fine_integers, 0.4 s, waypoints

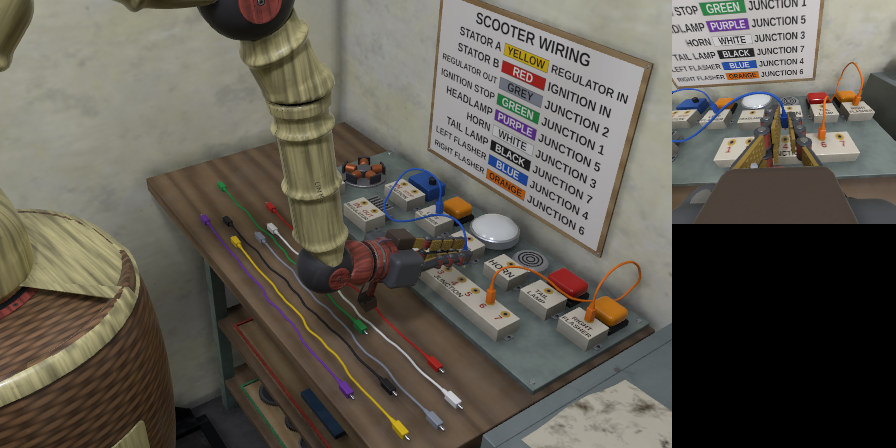R -187 -681 106, -20 -93 -30, -98 22 -2, 11. Base. Camera -707 133 806, 58 -59 -56, -71 -71 0
-18713,-68071,10613,12376,-15596,9246,1091,0,0,0

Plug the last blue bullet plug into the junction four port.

-18591,-67905,9291,12388,-15714,9424,0,-3,0,-1
